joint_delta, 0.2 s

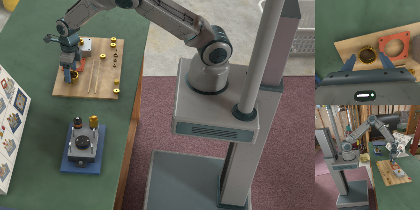R joints -17 50 -31 99 37 42 -30, 588 -44 40, 0 0 -100, -5 -100 0, 72. Torso joints 511. Base. Camera 195 1416 1286, 2 -73 -68, -99 -10 8

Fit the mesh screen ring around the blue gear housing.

R503507505500504492497500 B500500500
